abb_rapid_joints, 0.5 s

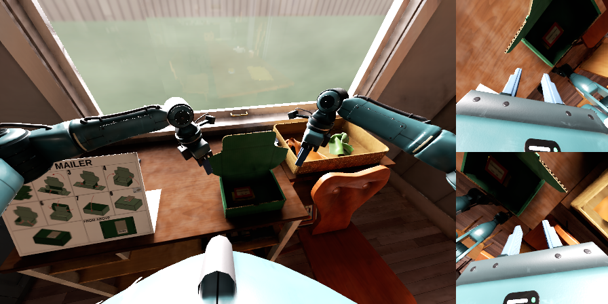R joints 75 50 -73 85 89 -93 -25, 503 -275 216, -7 15 -99, 85 -51 -14, 43. L joints 82 29 -86 94 87 -79 9, 482 57 215, 3 -21 -98, -82 -57 10, 42. Torso joints 459. Base. Camera 113 -4 613, 74 -3 -67, -5 -100 0
T_ROB_R: MoveAbsJ [74.8,50.2,-73.4,85.4,89.4,-92.6,-24.8], vmax, fine, tool0;
T_ROB_R: g_MoveTo 42.5;
T_ROB_L: MoveAbsJ [82.5,29.2,-86.5,93.7,87.5,-78.5,9.2], vmax, fine, tool0;
T_ROB_L: g_MoveTo 42.0;
Set_torso [459.2];
Set_base [0.0,0.0,0.0];

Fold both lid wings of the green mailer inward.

T_ROB_R: MoveAbsJ [69.5,50.3,-66.5,72.1,98.6,-78.4,-74.1], vmax, fine, tool0;
T_ROB_L: MoveAbsJ [77.7,38.8,-84.1,96.4,82.9,-59.6,-23.0], vmax, fine, tool0;
